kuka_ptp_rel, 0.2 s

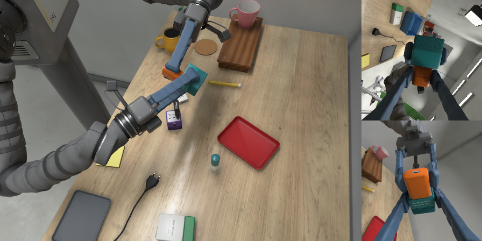R joints -9 39 22 126 113 -47 81, 513 -299 289, 77 64 6, 19 -32 93, 49. L joints 62 -4 -50 73 -95 78 31, 474 -276 305, -35 -91 -23, 19 -32 93, 36. Camera 531 -702 748, -6 53 -84, 100 2 -6

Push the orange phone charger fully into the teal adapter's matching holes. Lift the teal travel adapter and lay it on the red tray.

R: GRIP(39.1)
L: PTP_REL {A1 -0.72, A2 1.10, A3 -0.01, A4 3.21, A5 -0.48, A6 -0.58, A7 2.22}
L: GRIP(27.0)
